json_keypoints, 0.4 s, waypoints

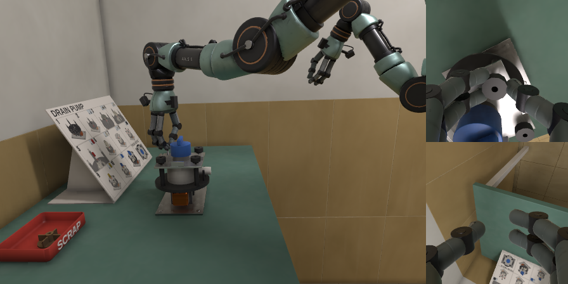R 506 -232 311, 54 0 -84, -68 58 -44, 24, tips 0 -21 145, 12 20 146, -12 20 146. L 652 296 154, 1 -1 -100, 25 -97 1, 16, tips 0 17 145, 12 -16 146, -12 -17 146. Base. Camera -8 730 349, 71 -66 -24, -68 -73 -3
{"right": {"points": [440.7, -231.8, 412.4, 520.5, -244.9, 321.1, 490.7, -219.3, 301.8], "thumb": [0.0, -20.9, 145.5], "index": [11.5, 20.3, 146.3], "middle": [-11.5, 19.7, 146.3]}, "left": {"points": [651.3, 296.9, 274.3, 656.6, 278.9, 154.4, 647.6, 313.5, 154.1], "thumb": [0.0, 16.7, 144.9], "index": [11.5, -15.9, 146.2], "middle": [-11.5, -16.6, 146.2]}, "base": [0.0, 0.0, 0.000]}

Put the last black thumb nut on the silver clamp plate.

{"right": {"thumb": [0.0, -21.6, 145.3], "index": [11.5, 20.6, 146.2], "middle": [-11.5, 20.1, 146.4]}, "left": {"points": [651.7, 296.9, 265.7, 652.8, 285.6, 145.8, 651.1, 306.5, 145.6], "thumb": [0.0, 1.3, 138.4], "index": [11.5, -4.2, 141.5], "middle": [-11.5, -4.7, 141.4]}, "base": [0.2, 0.0, 0.000]}
